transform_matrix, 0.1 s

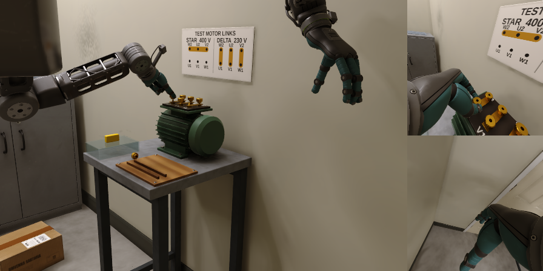R 629 -67 277, 3 3 -100, -7 -100 -3, 96, tips 15 -12 123, 21 106 124, 4 106 125, -13 107 122. L 499 540 198, 68 -5 -73, -9 -100 -2, 7, tips 15 -31 124, 15 -61 125, 7 -45 63, -10 -43 56. Base. Camera 31 -580 370, 46 85 -26, 88 -47 2
right matrix: 0.997 -0.069 0.034 0.629 -0.070 -0.997 0.028 -0.067 0.032 -0.030 -0.999 0.277; gripper: 0.096; thumb: 0.015 -0.012 0.123; index: 0.021 0.106 0.124; middle: 0.004 0.106 0.125; ring: -0.013 0.107 0.122
left matrix: 0.724 -0.094 0.683 0.499 -0.079 -0.995 -0.053 0.540 0.685 -0.016 -0.728 0.198; gripper: 0.007; thumb: 0.015 -0.031 0.124; index: 0.015 -0.061 0.125; middle: 0.007 -0.045 0.063; ring: -0.010 -0.043 0.056
base: 0.000 0.000 0.000

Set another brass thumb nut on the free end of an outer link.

left matrix: 0.722 -0.094 0.686 0.499 -0.076 -0.995 -0.057 0.539 0.688 -0.011 -0.726 0.193; gripper: 0.000; thumb: 0.017 -0.048 0.118; index: 0.018 -0.044 0.119; ring: -0.010 -0.042 0.056
